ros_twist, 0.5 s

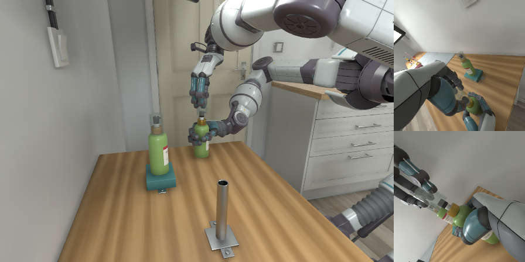R 682 -197 86, 34 94 -5, 94 -34 -4, 1, tips 21 47 150, 29 74 151, 6 64 151. L 672 -236 212, 1 1 -100, -49 -87 -2, 29, tips 22 -33 153, 33 -82 154, 8 -82 154. Camera 818 545 390, -15 -93 -34, -99 16 -1

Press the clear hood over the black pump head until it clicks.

right_twist: {linear: {x: 0.000, y: 0.000, z: 0.000}, angular: {x: 0.00, y: 0.00, z: 0.00}}
right_gripper: {position: 0.000}
right_thumb: {thumb_x: 0.000, thumb_y: 0.000, thumb_z: 0.000}
right_index: {index_x: 0.000, index_y: 0.000, index_z: 0.000}
right_middle: {middle_x: 0.000, middle_y: 0.000, middle_z: 0.000}
left_twist: {linear: {x: 0.000, y: 0.001, z: -0.079}, angular: {x: 0.00, y: 0.00, z: 0.00}}
left_gripper: {position: 0.014}
left_thumb: {thumb_x: 0.000, thumb_y: 0.000, thumb_z: 0.000}
left_index: {index_x: 0.000, index_y: 0.000, index_z: 0.000}
left_middle: {middle_x: 0.000, middle_y: 0.000, middle_z: 0.000}
